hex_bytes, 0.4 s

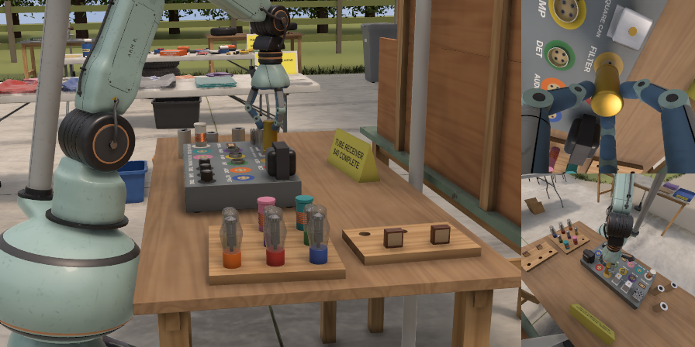R 20 299 1599, -1 100 -2, 100 1 -4, 29, tips 0 -24 145, 19 11 145, -19 11 145. Base. Camera 459, 0 26 97, 100 2 0

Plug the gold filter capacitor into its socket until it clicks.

80F7F6812800800800E4E800800800800800800800800800800800800
